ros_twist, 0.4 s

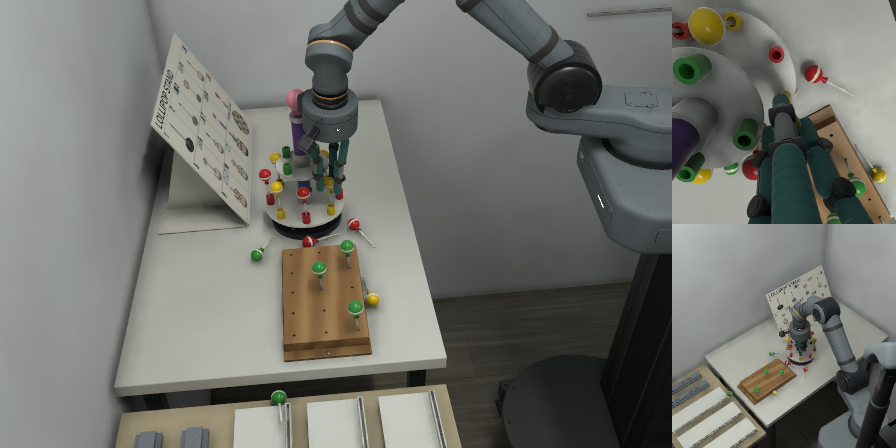R 616 -81 123, 6 -11 -99, -95 -31 -2, 24. Base. Camera 522 1007 906, 6 -77 -63, -100 -4 -4

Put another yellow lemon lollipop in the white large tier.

twist: {linear: {x: 0.001, y: 0.001, z: 0.000}, angular: {x: 0.01, y: 0.00, z: 0.00}}
gripper: {position: 0.039}
cmd_vel: {linear: {x: 0.000, y: 0.000}, angular: {z: 0.000}}
